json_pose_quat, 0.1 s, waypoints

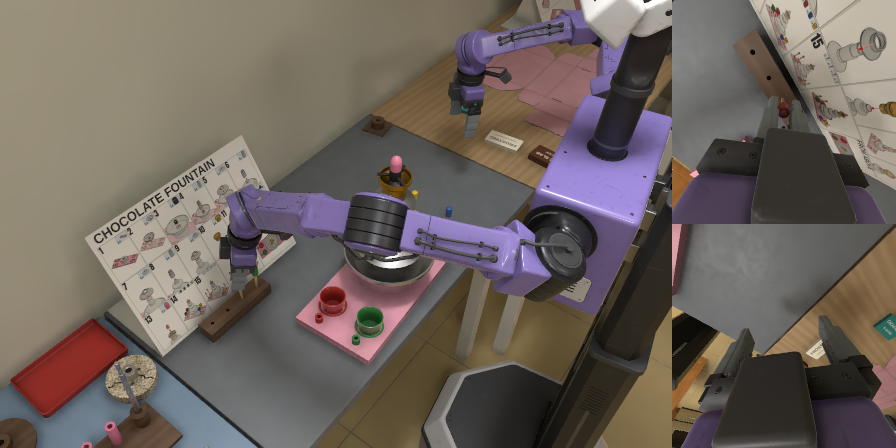R 410 -320 171, 0 0 -100, 66 -75 0, 94. L 646 355 91, 16 14 -98, 63 -77 -1, 19. Base. Camera 31 993 1116, 36 -61 -71, -87 -50 0
{"right": {"position": [0.410, -0.320, 0.171], "rotation": [0.000, -0.935, -0.353, -0.001], "gripper": 0.094}, "left": {"position": [0.646, 0.355, 0.091], "rotation": [0.040, -0.936, -0.335, -0.098], "gripper": 0.019}, "base": [0.000, 0.000, 0.000]}

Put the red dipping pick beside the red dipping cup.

{"right": {"position": [0.411, -0.319, 0.172], "rotation": [0.003, -0.935, -0.354, -0.002]}, "left": {"position": [0.646, 0.355, 0.092], "rotation": [0.040, -0.937, -0.332, -0.096], "gripper": 0.000}, "base": [0.000, 0.000, 0.001]}
